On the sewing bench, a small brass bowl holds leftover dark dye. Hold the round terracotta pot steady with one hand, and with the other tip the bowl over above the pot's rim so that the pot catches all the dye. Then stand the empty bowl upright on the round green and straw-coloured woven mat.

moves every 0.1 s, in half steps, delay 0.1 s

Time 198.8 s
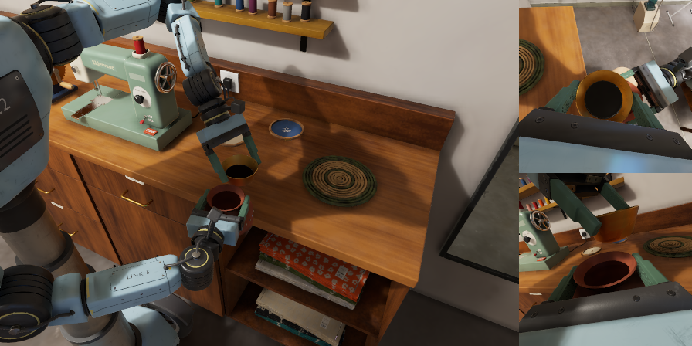C542 R485653396523504597597500477091e403637317 L489638402542576450423500436089e439568493

L475502502
L489502499500502500500
hold
hold
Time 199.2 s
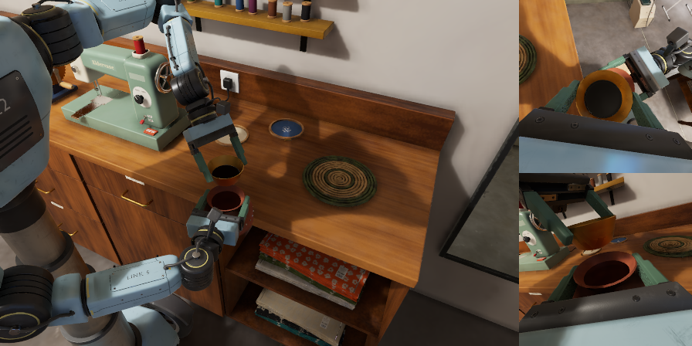C542 R485653396523504597597500477091e403637317 L484639402540577450422500438089e438569494

hold
L502498501504502500500
L502498501512506499500
L504500500522512499500
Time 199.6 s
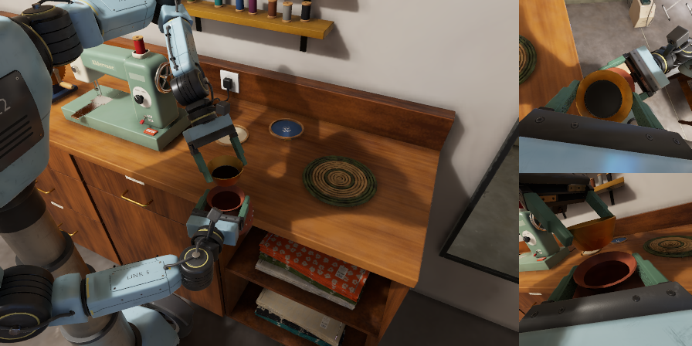C542 R485653396523504597597500477091e403637317 L485639402539578451421502439089e439568493

L504500500529516498500
L505498498532518497500
L505498498533520495500
L505500498533520495500
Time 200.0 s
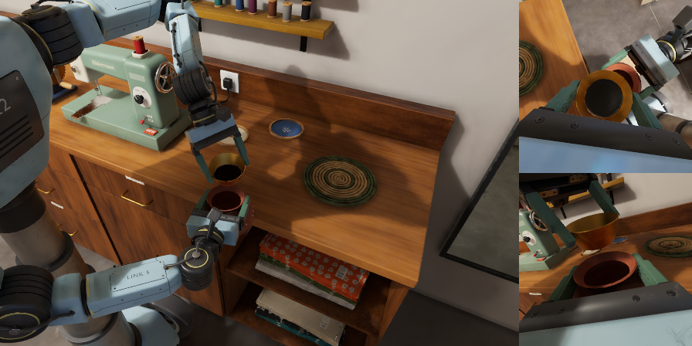C542 R485653396523504597597500477091e403637317 L486639402535586464414515451089e447565487

L503500497534518494500
L504498495532518493500
L505498494532518493500
L504498495530518492500
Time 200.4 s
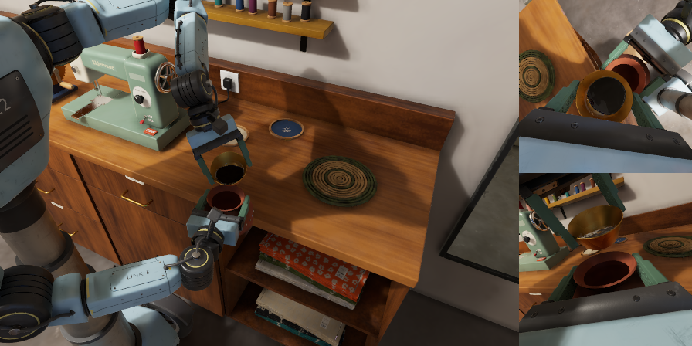C542 R485653396523504597597500477091e403637317 L486639402535591479410527466089e454562481

L504496495529518489500
L503496495527518488500e533478453
L503496493527518488500
L503494495527516488500
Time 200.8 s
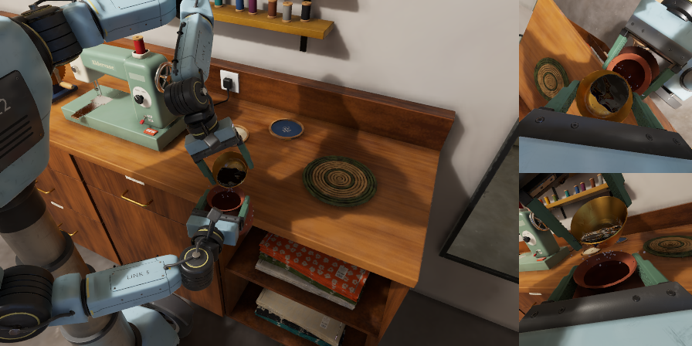C542 R485653396523504597597500477091e403637317 L487639401540591495409539486089e462558471

L501494494528516487500
L501494494526518486500
L501494494526518486500
L502492492527516484500
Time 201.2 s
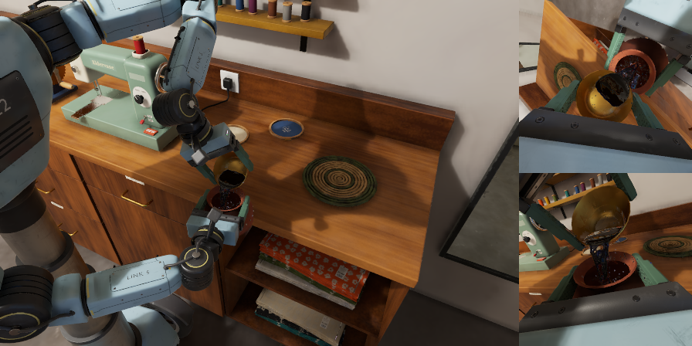C542 R485653396523504597597500477091e403637317 L488637399550586509414550509089e469555457

L500492491525516483500
L499492493524518482500
L498492495524518482500
L497492492524516480500
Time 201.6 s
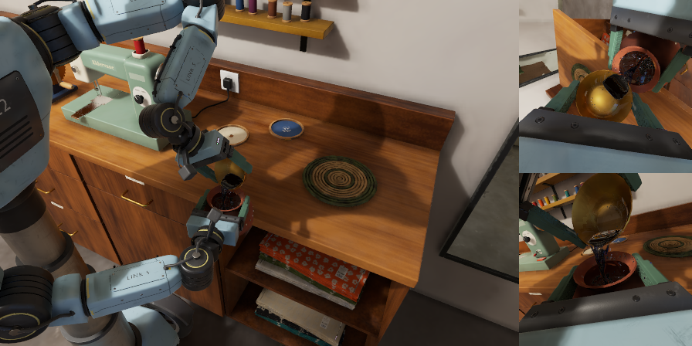C542 R485653396523504597597500477091e403637317 L488636398561578517422556527089e472554449

L498492490524518480500
L496494489523518478500
L495494491522518475500
L493494490522520475500
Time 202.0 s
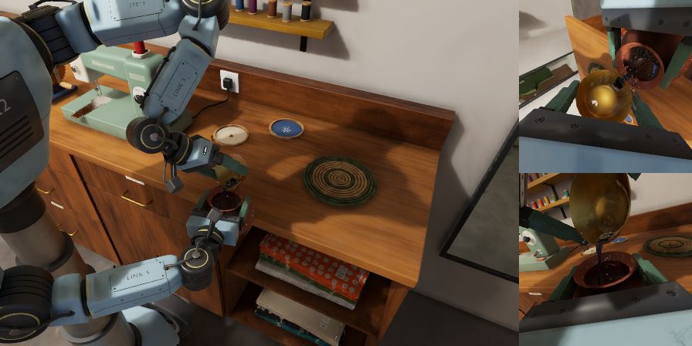C542 R485653396523504597597500477091e403637317 L488634396576562521438560550089e476555433

L493494490522520475500
L493496490521518474500
L493496492520516476500e500518434
L494496495515514481500e498514451
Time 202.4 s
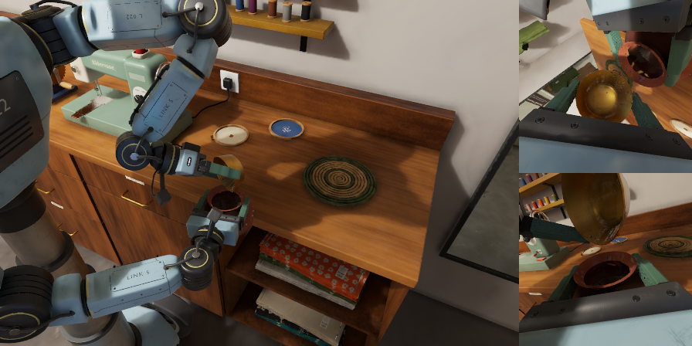C542 R485653396523504597597500477091e403637317 L487633395587545518455561566089e477558423

L495498496509510486500e499520478
L496500498
L498498499501500498500
hold
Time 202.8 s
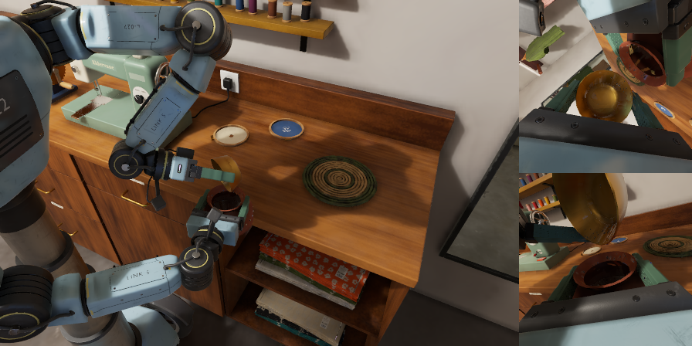C542 R485653396523504597597500477091e403637317 L486633394593534515466559573089e477561416

L500500500
hold
hold
hold
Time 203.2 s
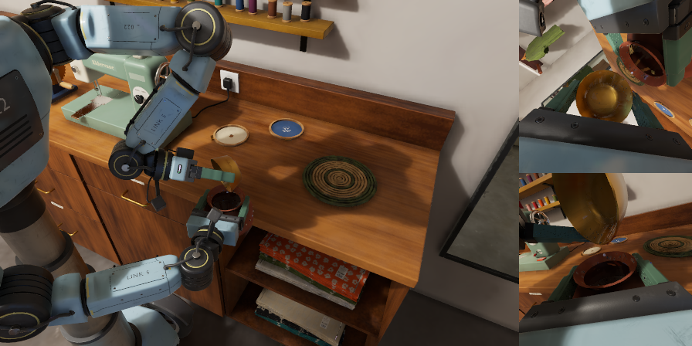C542 R485653396523504597597500477091e403637317 L486633394593534515466559573089e477562416

L500500500
hold
hold
hold
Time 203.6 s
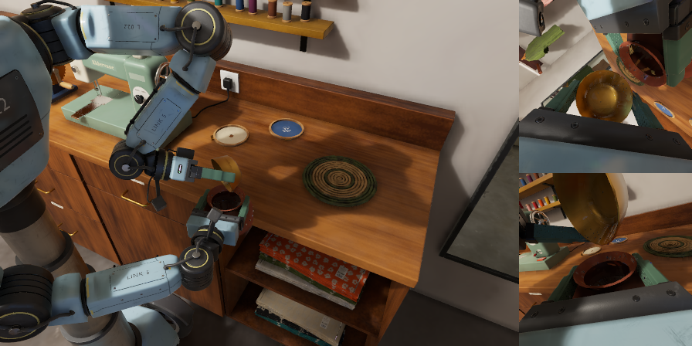C542 R485653396523504597597500477091e403637317 L486633394593534515466559573089e477562416

L501498503496498505500
L503498503491494509500
L506496507486488516500
L507496510483482523500
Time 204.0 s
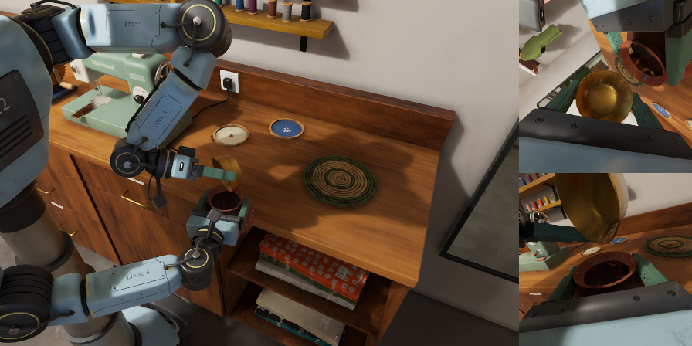C542 R485653396523504597597500477091e403637317 L486633394590540517461561569089e477559421

L508496510479480526500
L510496511477482522500
L514498513476482520500e491482573
L518500517476480520500e486490577
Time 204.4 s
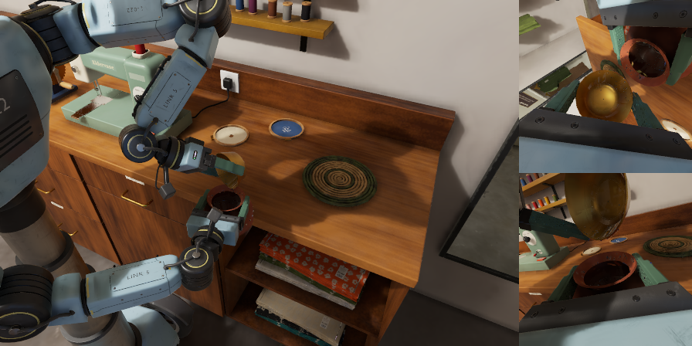C542 R485653396523504597597500477091e403637317 L488632396581556520444562555089e476554431

L526502521475478517500
L534506522474478512500
L543510526473476505500
L549514532472474503500
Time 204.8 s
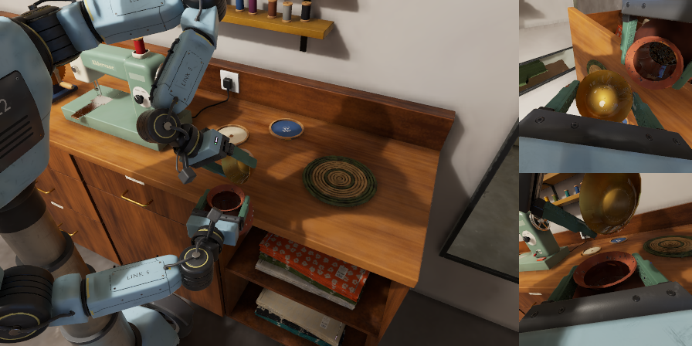C542 R485653396523504597597500477091e403637317 L493633400570569520429562532089e473553447

L555518534471474500500
L557518535473476496500
L557518535473476496500
L557518535472474498500
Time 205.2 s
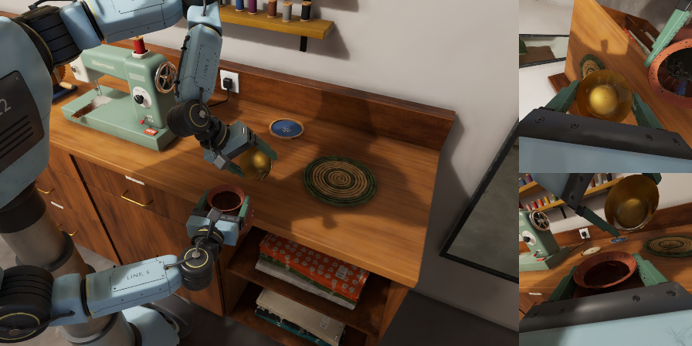C542 R485653396523504597597500477091e403637317 L505637407566573518425566504089e469556459

L558518536472474498500
L558518536473474496500
L557518533473474496500
L556516532473476496500
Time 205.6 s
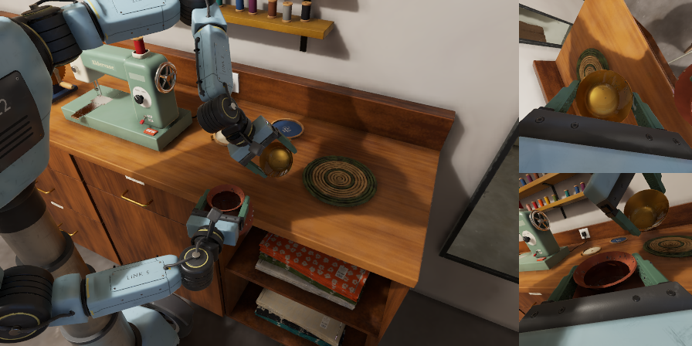C542 R485653396523504597597500477091e403637317 L519641416564576515429565473089e464561468

L557516533472476498500
L557518535472474498500
L557518533473474496500
L557518533475474497500
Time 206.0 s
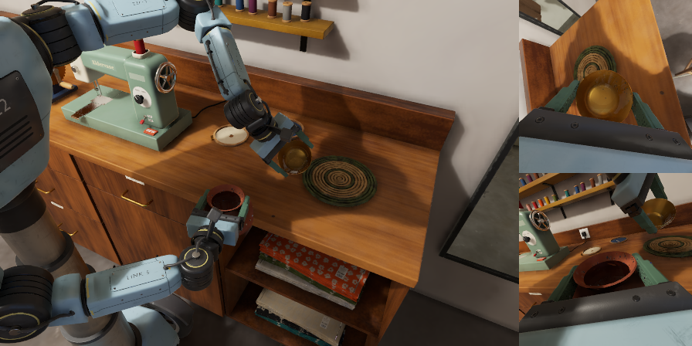C542 R485653396523504597597500477091e403637317 L530645422562577511436558450089e463564470

L557516533472474498500
L557516533472474498500
L557516533473474496500
L558516531473476496500
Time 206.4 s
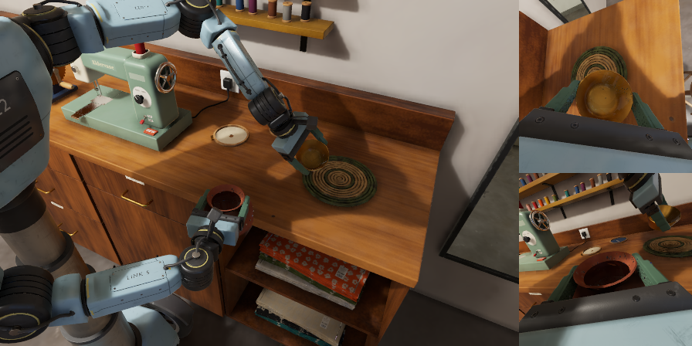C542 R485653396523504597597500477091e403637317 L543649430561579507449547427089e463568470

L557518533473476496500
L557518533473474496500
L553524529472474498500
L546530524472474498500
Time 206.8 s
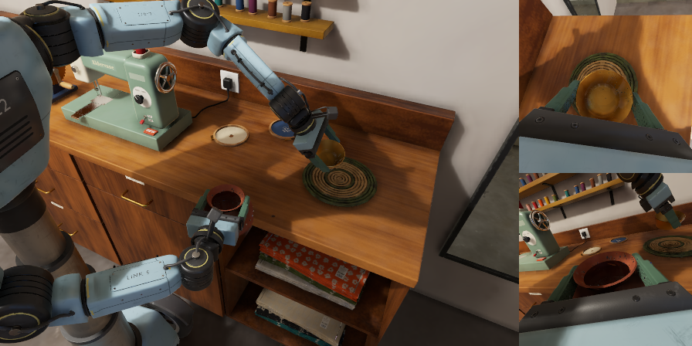C542 R485653396523504597597500477091e403637317 L558653438562578502468528409089e466575464

L539544516475474497500
L533554509475474497500
L525560503477478498500
L518556499479480497500
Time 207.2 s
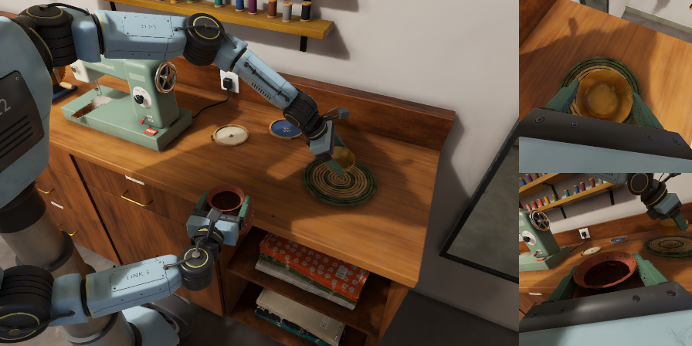C542 R485653396523504597597500477091e403637317 L566663441563577499487509401089e468586455

L511546501486486498500
L504536500492494498500
L503528499497498501500
L501522498500498500500
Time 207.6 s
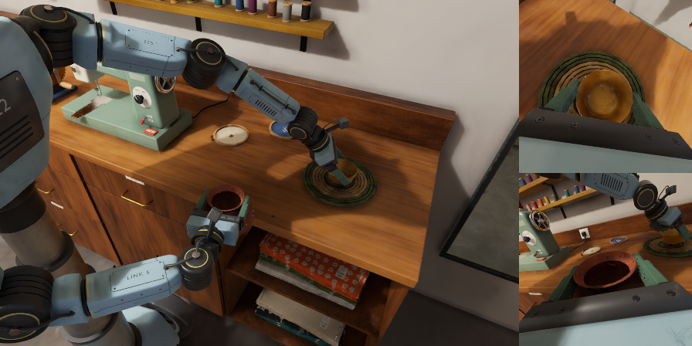C542 R485653396523504597597500477091e403637317 L568672441564576497495500400089e468594449

L498512499
L497504501
hold
hold
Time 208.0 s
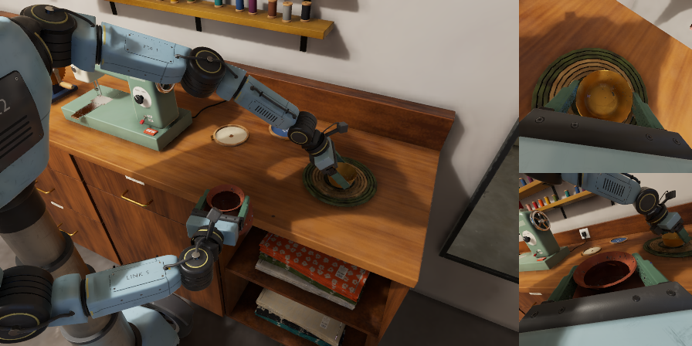C542 R485653396523504597597500477091e403637317 L569674441565576497496500400089e468597446

hold
hold
hold
hold
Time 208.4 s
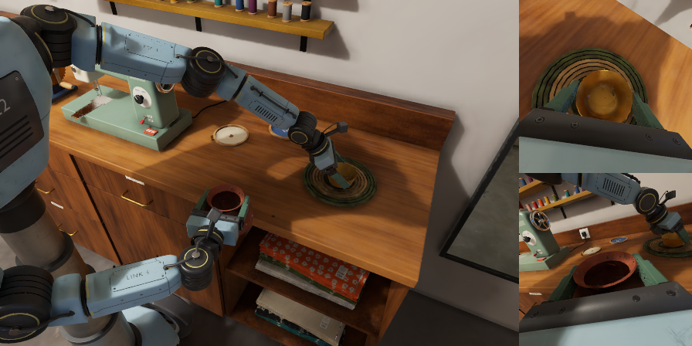C542 R485653396523504597597500477091e403637317 L569674441565576497496500400089e468597446

hold
hold
hold
hold
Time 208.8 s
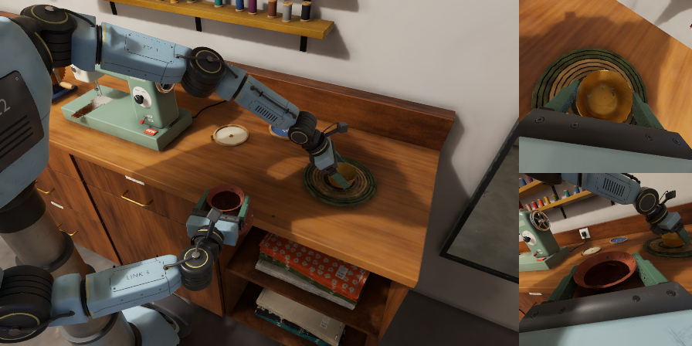C542 R485653396523504597597500477091e403637317 L569674441565576497496500400089e468597446

hold
hold
hold
hold
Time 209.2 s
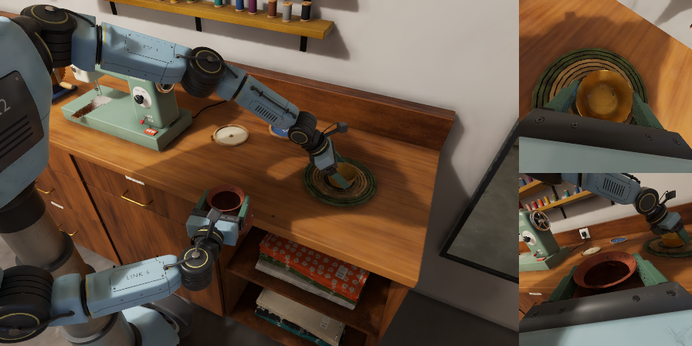C542 R485653396523504597597500477091e403637317 L569674441565576497496500400089e468597446

hold
hold
hold
hold
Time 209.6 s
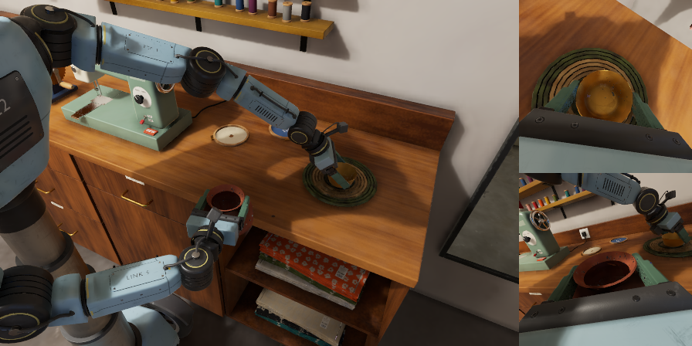C542 R485653396523504597597500477091e403637317 L569674441565576497496500400089e468597446

hold
hold
hold
hold
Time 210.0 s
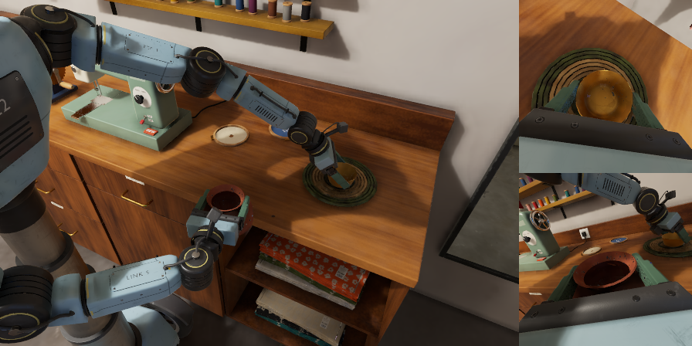C542 R485653396523504597597500477091e403637317 L569674441565576497496499400089e468597446

hold
hold
hold
hold
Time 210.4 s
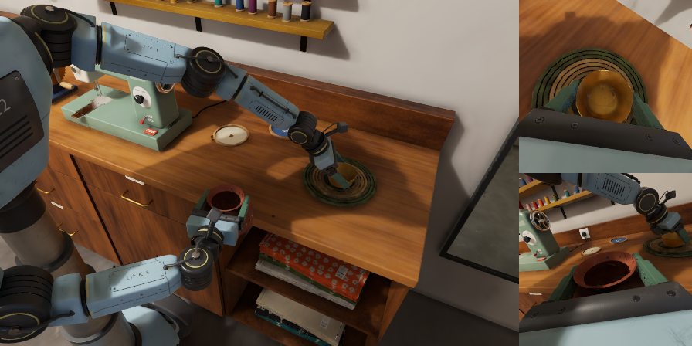C542 R485653396523504597597500477091e403637317 L569674441565576497496499400089e468597446

hold
hold
hold
hold
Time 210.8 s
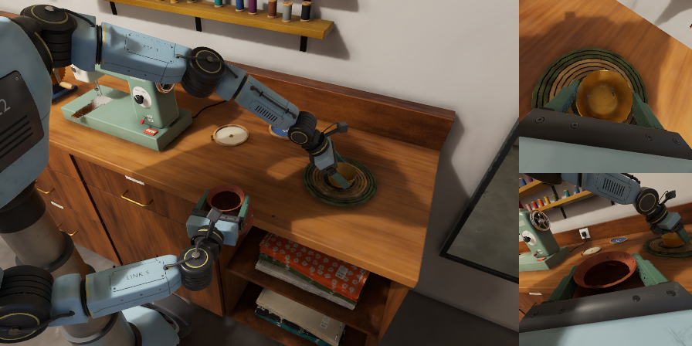C542 R485653396523504597597500477091e403637317 L569674441565576497496499400089e468597446

hold
hold
hold
hold
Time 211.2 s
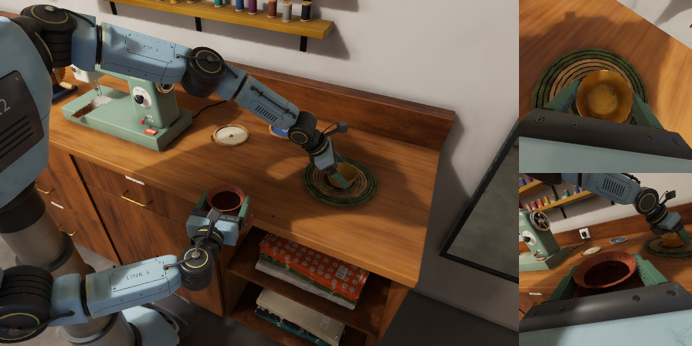C542 R485653396523504597597500477091e403637317 L569674441565576497496499400089e468597446

hold
hold
hold
hold
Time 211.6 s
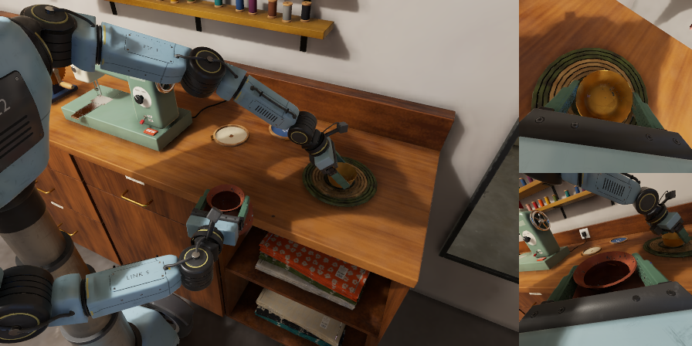C542 R485653396523504597597500477091e403637317 L569674441565576497496499400089e468597446

hold
hold
hold
hold
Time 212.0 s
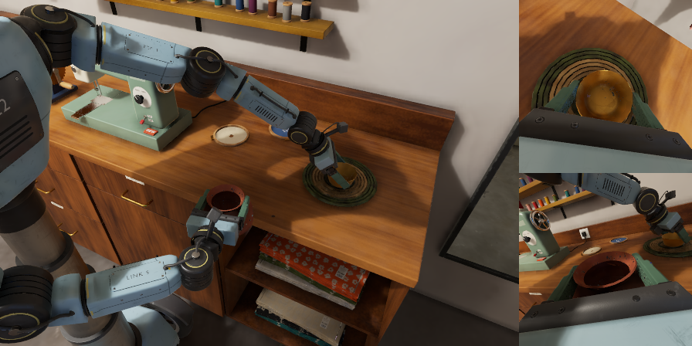C542 R485653396523504597597500477091e403637317 L569674441565576497496499400089e468597446

hold
hold
hold
hold
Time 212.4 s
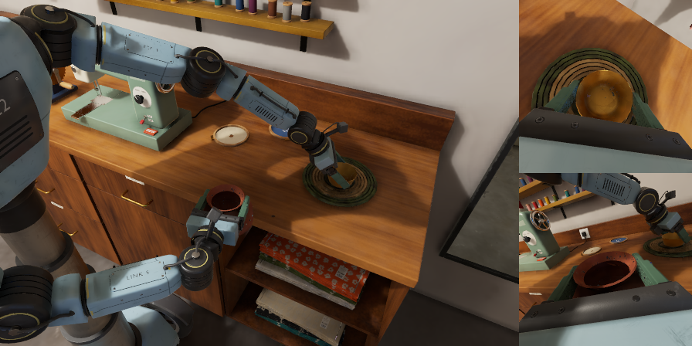C542 R485653396523504597597500477091e403637317 L569674441565576497496499400089e468597446

hold
hold
hold
hold
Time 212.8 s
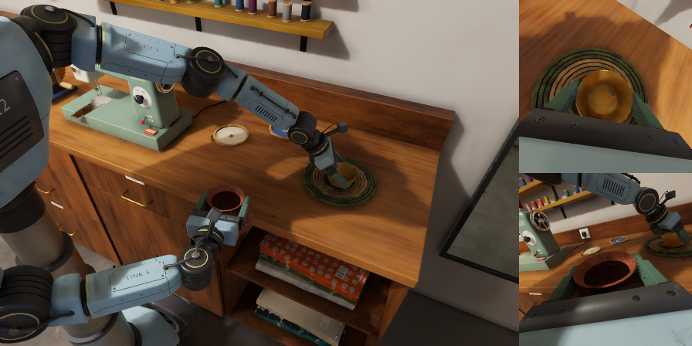C542 R485653396523504597597500477091e403637317 L569674441565576497496499400089e468597446

hold
hold
hold
hold
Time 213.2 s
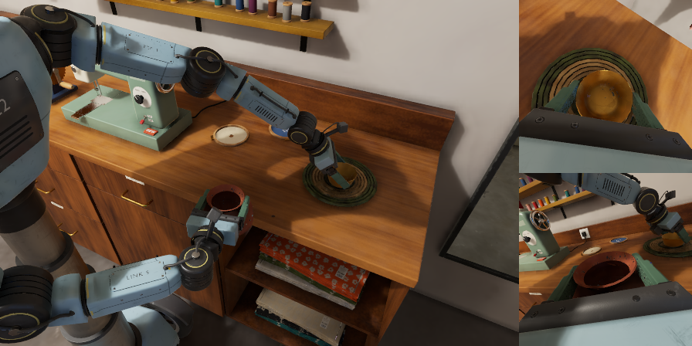C542 R485653396523504597597500477091e403637317 L569674441565576497496499400089e468597446

hold
hold
hold
hold
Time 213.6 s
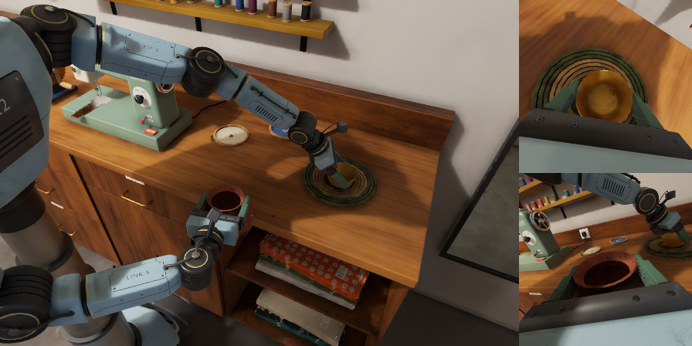C542 R485653396523504597597500477091e403637317 L569674441565576497496499400089e468597446

hold
hold
hold
hold
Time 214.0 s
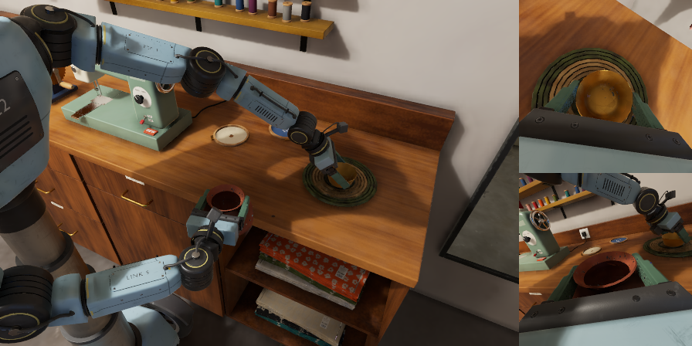C542 R485653396523504597597500477091e403637317 L569674441565576497496499400089e468597446

hold
hold
hold
hold
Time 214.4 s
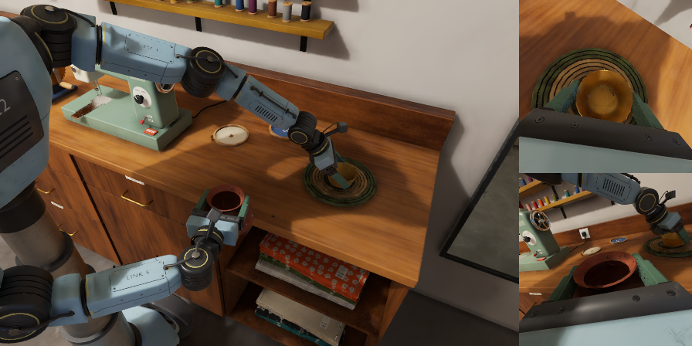C542 R485653396523504597597500477091e403637317 L569674441565576497496499400089e468597446

hold
hold
L497504501501500503521
hold
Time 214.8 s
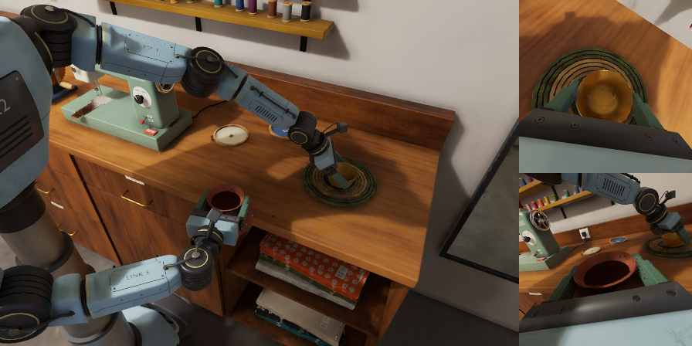C542 R485653396523504597597500477091e403637317 L569674441565576497496499400089e468597446

hold
L501500498
hold
L496490498
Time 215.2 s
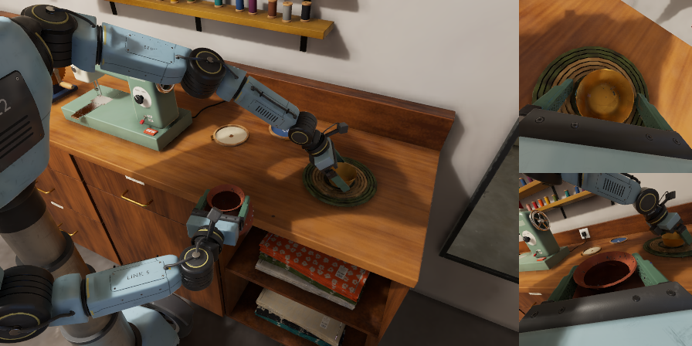C542 R485653396523504597597500477091e403637317 L569675441564577497496500400110e468597445

L491480500
L481460502e504438553
L466444502500502500500
L448436498499502502500
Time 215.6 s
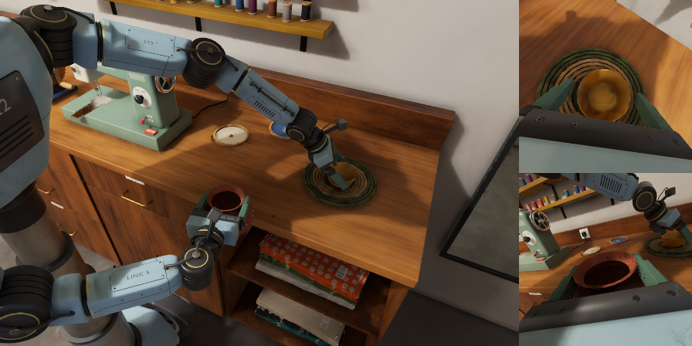C542 R485653396523504597597500477091e403637317 L567671441564577497496500400110e469590452

L434434485500502504500
L421442470501502507500
L413454455502504510500
L409462449501506512500
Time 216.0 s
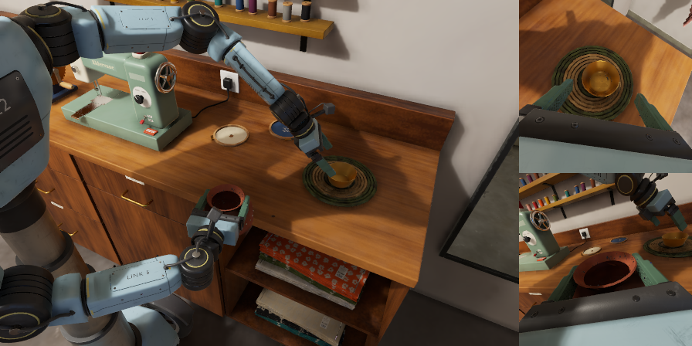C542 R485653396523504597597500477091e403637317 L553657438562578497495500400110e463576469

L410462447501506512500
L408464447501506512500
L408464447501506512500
L408464447500504513500
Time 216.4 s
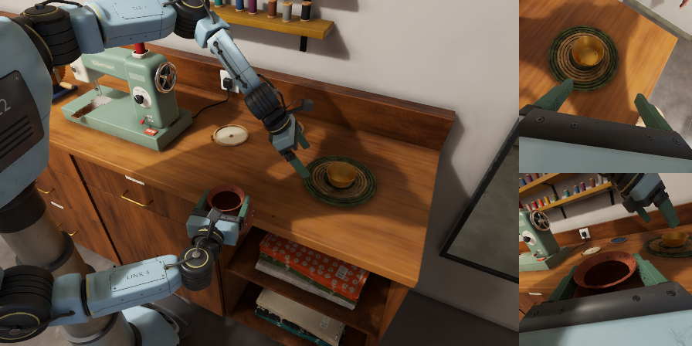C542 R485653396523504597597500477091e403637317 L533649427556583495490501400110e458570477

L408464447500504513500
L407464448501506512500
Re498500499 L405464448503506512500e501478498
L406462446503506512500
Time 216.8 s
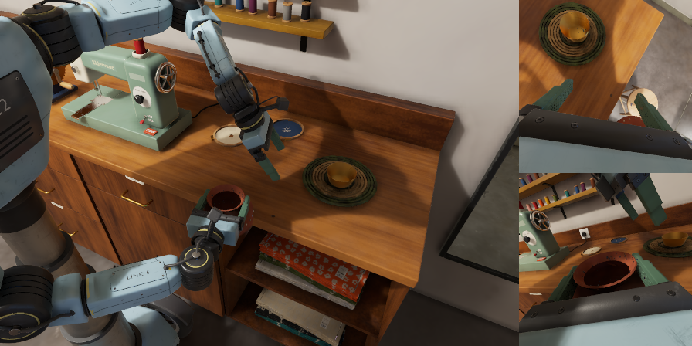C542 R485653396523504597597500477091e403637317 L514642416549587494487501401110e455567480

L409462445501506512500
L408464447500506513500
L409466449502506514500
L420476454501506512500
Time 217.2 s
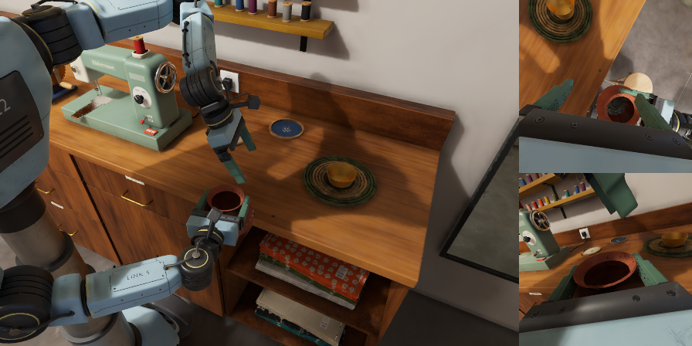C542 R485653396523504597597500477091e403637317 L494634404541591493482500402110e457563478

L437490460502506510500
L459516470502504510500
L477538478502504510500
L492542490501504507500e513514482
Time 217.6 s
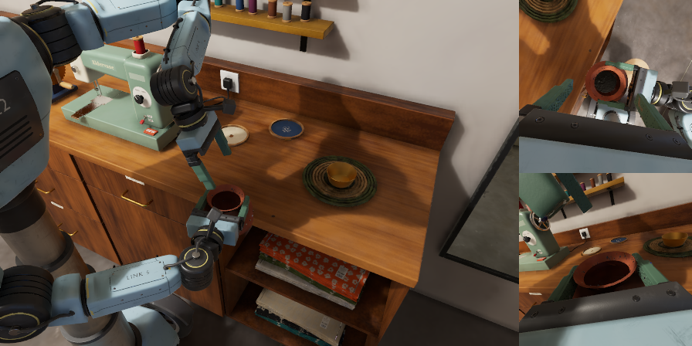C542 R485653396523504597597500477091e403637317 L479633395533594493478501402110e463563470

L500534496e507510490
L503518499499502502500e503504495
L500506500
hold
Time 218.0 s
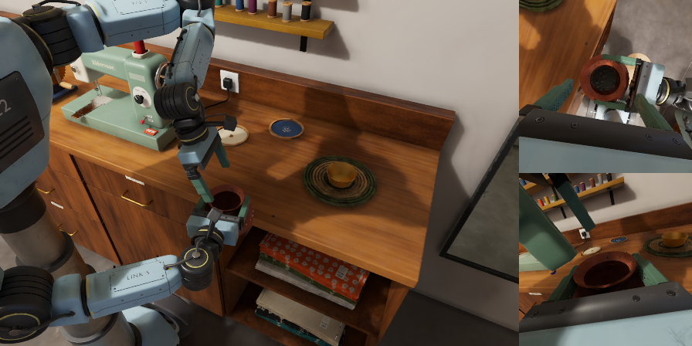C542 R485653396523504597597500477091e403637317 L479639394530595493477500403110e464564468

hold
hold
hold
hold
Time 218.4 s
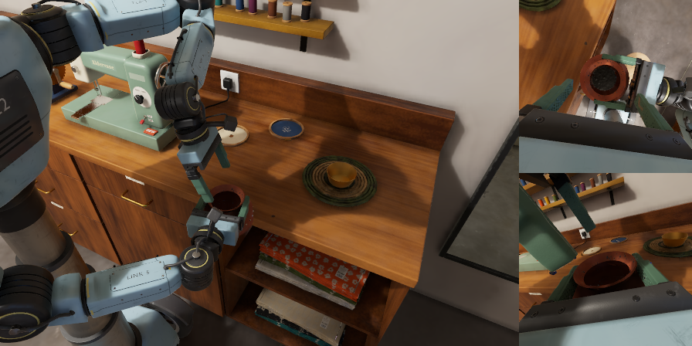C542 R485653396523504597597500477091e403637317 L479639394530595493476500403110e464564469

L499498497
hold
hold
hold
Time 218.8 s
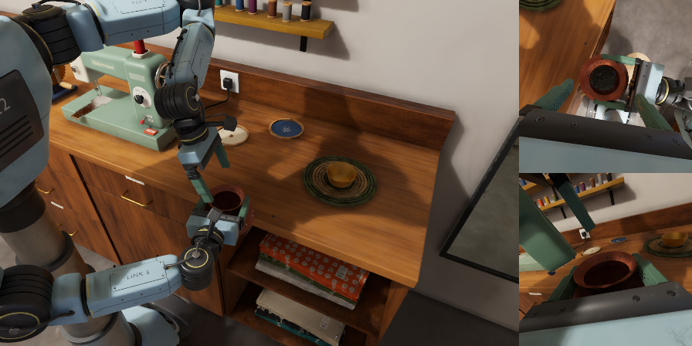C542 R485653396523504597597500477091e403637317 L479639394530595493476500403110e464564468

hold
hold
hold
hold
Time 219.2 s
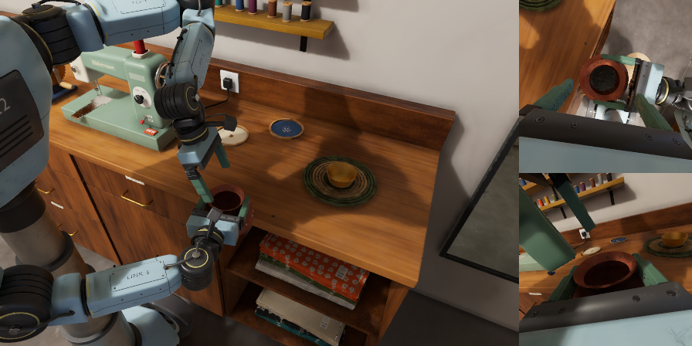C542 R485653396523504597597500477091e403637317 L479639394530595493476500403110e464564468

hold
hold
hold
hold
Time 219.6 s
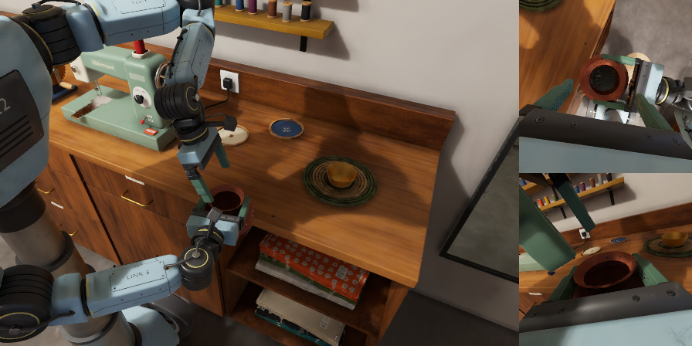C542 R485653396523504597597500477091e403637317 L479639394530595493476500403110e464564468

L503506499
L504516500
L507526499
L508532497
